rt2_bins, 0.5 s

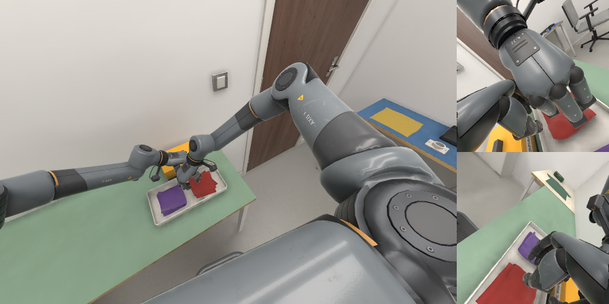R 480 0 120, 7 -14 -99, -16 98 -15, 26, tips 17 26 124, 25 68 124, 6 68 125, -13 40 66. L 558 6 123, 3 -14 -99, -17 97 -14, 25, tips 17 -26 124, 25 -67 125, 6 -67 125, -13 -40 66. Base. Camera 122 -30 738, 59 -23 -78, -36 -93 0

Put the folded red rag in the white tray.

0 102 93 163 139 129 73 117 128 122 128 128 134 128 128 135 128 128 128 128 102 160 162 138 133 161 116 128 135 128 128 120 128 128 121 128 128 128 128 128 128 128
